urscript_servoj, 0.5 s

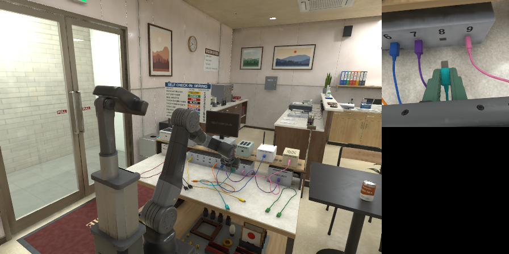R joints 7 30 86 11 26 -15, 659 -116 71, 63 1 -78, 1 -100 0, 14. Torso joints 331. Base. Camera -555 -516 656, 83 50 -24, 51 -86 2
servoj([0.1153, 0.5231, 1.4980, 0.1840, 0.4524, -0.2683])
rq_move(224)
set_torso([0.331])
set_base([0.000, 0.000, 0.0000])

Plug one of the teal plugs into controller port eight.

servoj([0.1078, 0.5976, 1.4490, 0.1861, 0.4267, -0.2667])
rq_move(255)
set_base([0.000, 0.000, 0.0005])
